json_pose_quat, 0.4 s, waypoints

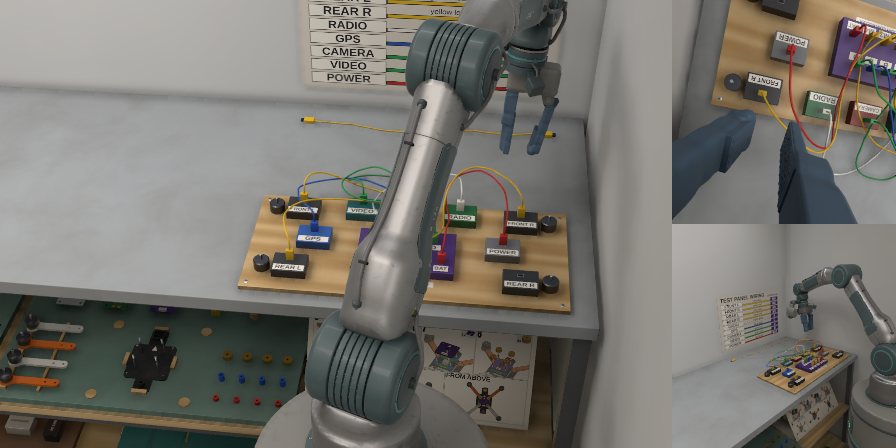R 471 -375 924, -21 17 -96, 44 90 7, 28. Base. Camera -833 223 1964, 74 -16 -65, -24 -97 -3
{"arm": {"position": [0.471, -0.375, 0.924], "rotation": [0.121, -0.220, -0.966, -0.062], "gripper": 0.028}, "base": [0.000, 0.000, 0.000]}

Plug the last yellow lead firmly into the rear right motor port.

{"arm": {"position": [0.495, -0.397, 0.916], "rotation": [0.185, -0.014, -0.982, -0.036]}}
